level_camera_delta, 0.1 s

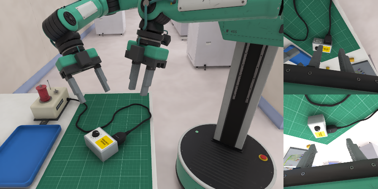R -145 275 456, 41 82 -40, 70 0 72, 72. L -18 257 446, -25 94 -24, 69 0 -72, 37. Camera 418, -2 53 85, 100 3 0

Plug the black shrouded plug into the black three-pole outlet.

done
